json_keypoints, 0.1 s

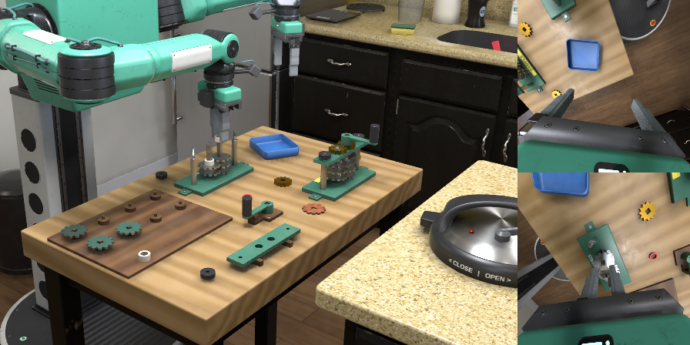R 467 24 107, 1 1 -100, 97 -25 0, 21. L 436 330 203, 1 -1 -100, -82 58 -2, 110. Base. Camera 1487 -1198 699, -55 74 -40, 80 60 1
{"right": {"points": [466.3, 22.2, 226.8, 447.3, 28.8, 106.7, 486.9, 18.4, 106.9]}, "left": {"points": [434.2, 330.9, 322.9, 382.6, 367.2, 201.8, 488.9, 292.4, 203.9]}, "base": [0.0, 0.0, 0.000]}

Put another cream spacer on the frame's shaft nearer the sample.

{"right": {"points": [465.7, 22.1, 198.0, 449.3, 27.7, 77.9, 483.2, 18.9, 78.0]}, "left": {"points": [434.3, 330.5, 323.0, 382.7, 366.8, 202.0, 489.0, 292.0, 204.1]}, "base": [0.1, -0.1, 0.000]}
